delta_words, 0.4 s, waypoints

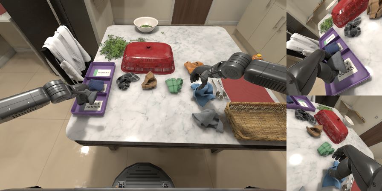R 273 483 435, 0 100 0, -34 0 94, 40, tips 15 20 124, 21 74 125, 4 74 125, -12 75 122, -28 77 109. L -306 567 400, 0 100 0, -3 0 -100, 15, tips 15 -34 124, 21 -64 126, 4 -64 125, -12 -59 122, -28 -61 109. Base. Head 0 52. Camera 644, 0 80 60, 100 0 0

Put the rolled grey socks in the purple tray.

R right 1 tipaway 0 open 1t500500500i500500500m500499500r500499500l500499500 L down 11 ccw 1 close 1t499499500i500500500m500500499r500500500l500499500 B500500500 E499499
